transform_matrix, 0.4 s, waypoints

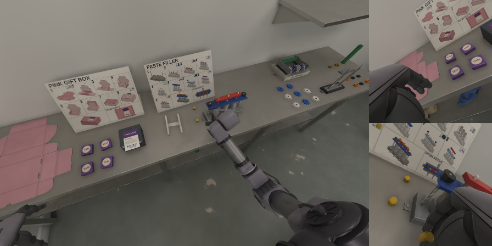R 482 -421 82, 0 0 -100, 82 -57 0, 12, tips 15 32 124, 22 59 125, 5 58 125, -12 42 56, -28 39 51. L 443 359 216, 0 0 -100, -100 0 0, 96, tips 15 12 123, 26 -105 124, 5 -106 125, -16 -106 122, -40 -102 103. Base. Head -34 58. Camera 217 -38 775, 44 -30 -85, -56 -83 0
right matrix: 0.568 0.823 0.000 0.482 0.823 -0.568 -0.001 -0.421 0.000 0.000 -1.000 0.082; gripper: 0.012; thumb: 0.015 0.032 0.124; index: 0.022 0.059 0.125; middle: 0.005 0.058 0.125; ring: -0.012 0.042 0.056; little: -0.028 0.039 0.051
left matrix: 0.000 -1.000 0.000 0.443 -1.000 0.000 0.000 0.359 0.000 0.000 -1.000 0.216; gripper: 0.096; thumb: 0.015 0.012 0.123; index: 0.026 -0.105 0.124; middle: 0.005 -0.106 0.125; ring: -0.016 -0.106 0.122; little: -0.040 -0.102 0.103
base: 0.000 0.000 0.000
head: -0.592 1.010

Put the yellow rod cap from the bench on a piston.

right matrix: 0.584 0.812 -0.005 0.526 0.812 -0.584 -0.010 -0.463 -0.011 0.002 -1.000 0.190; gripper: 0.000; thumb: 0.017 0.050 0.117; index: 0.021 0.049 0.121; middle: 0.005 0.049 0.121; little: -0.027 0.039 0.052
